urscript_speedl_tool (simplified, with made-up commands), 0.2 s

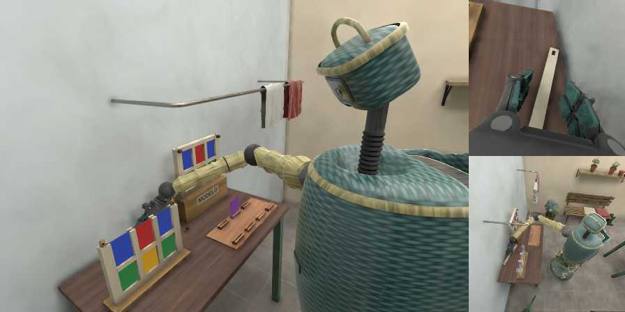R -479 740 1012, -53 74 -41, -61 -1 79, 60. Base. Camera 801, -1 34 94, 100 3 0

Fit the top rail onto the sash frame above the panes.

speedl(in_tool([-0.057, 0.004, 0.059, -0.02, 0.00, 0.02]), a=5)
rq_move(118)
set_base([0.000, 0.000, 0.00])
